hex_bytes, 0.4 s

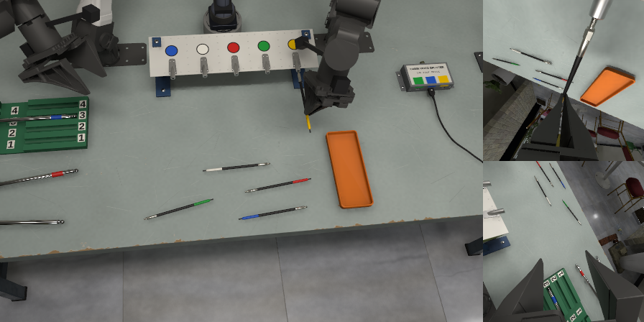R -253 747 511, 43 75 -50, -19 -47 -86, 75. L 186 811 496, -17 84 -52, 96 26 11, 4. Camera 940, 5 91 42, 100 -5 0

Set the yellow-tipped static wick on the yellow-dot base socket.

8008008008008008000008167FE7EA7FC7D380AFFF
